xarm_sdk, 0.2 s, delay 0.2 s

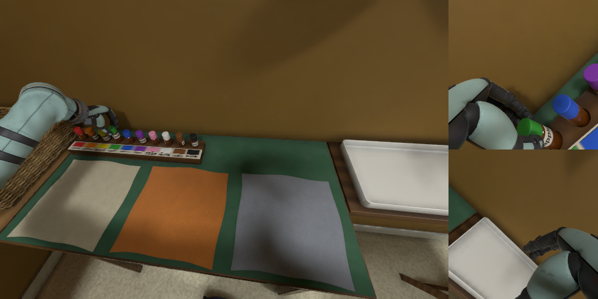R 423 -368 258, 0 0 -100, 100 0 0, 81, tips 13 -10 103, 18 89 104, 3 90 105. L 573 490 80, 3 1 -100, -100 -9 -3, 15, tips 13 -24 104, 17 -52 105, 3 -51 106. Base. Head 12 34. Camera 214 18 470, 63 17 -76, 19 -98 -5
right.set_servo_cartesian([422.6, -367.7, 257.7, -179.9, 0.0, 90.0])
right.set_gripper_position(850)
right.move_thumb(12.6, -10.3, 103.3)
right.move_index(17.8, 89.0, 104.3)
right.move_middle(3.4, 89.6, 105.3)
left.set_servo_cartesian([572.6, 489.5, 80.5, -178.2, 0.4, -84.6])
left.set_gripper_position(159)
left.move_thumb(12.6, -24.1, 104.4)
left.move_index(17.4, -52.3, 105.2)
left.move_middle(3.3, -51.2, 105.6)
base.move(0.0, 0.0, 0.0)
head.move(11.6, 34.3)

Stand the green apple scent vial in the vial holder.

right.set_servo_cartesian([422.4, -367.5, 257.9, -179.9, -0.1, 90.0])
left.set_servo_cartesian([572.6, 489.4, 70.3, -178.1, 0.4, -84.6])
left.set_gripper_position(4)
left.move_thumb(12.3, -35.5, 101.4)
left.move_index(17.2, -45.6, 103.2)
left.move_middle(4.1, -45.9, 103.4)
base.move(0.3, 0.0, 0.0)
